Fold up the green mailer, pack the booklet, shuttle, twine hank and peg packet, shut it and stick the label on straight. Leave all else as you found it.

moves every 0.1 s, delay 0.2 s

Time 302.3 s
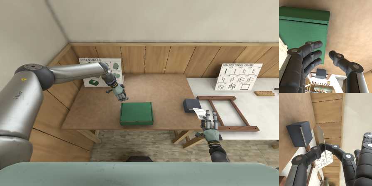C552 R606657321509508599501400508000t500492644i523588640m500504646r477578645e635594224 L470664368538592496497505600015t500517645i523484647m500484646r477485646e407561313 E500552

R449500516499498500500e481528505
R449499513498498500500e481526505 L499499498
R449498512497498500500e480525506
R448497512497497500500e478525507
R448496511497497500500e477524508
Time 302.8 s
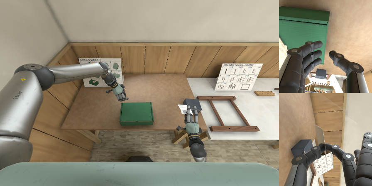C552 R579658330507510599501401510000t500492644i523588640m500504646r477578645e625609226 L470664368538592496497505600015t500517645i523484647m500484646r477485646e407561313 E500552

R448496509496497500500
R448495508497497500500
R449494508497497500500
R448495507497498500500
R448494506497498501500e464522512
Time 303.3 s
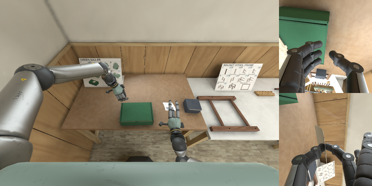C552 R551656335502517599500401517000t500492644i523588640m500504646r477577645e610623229 L471664368538592496497505600015t500517645i523484647m500484646r477485646e407561313 E500552

R449494505496497501500
R449493505496497500500
R449494504497498500500
R448494504498498500500
R448496503e454513511
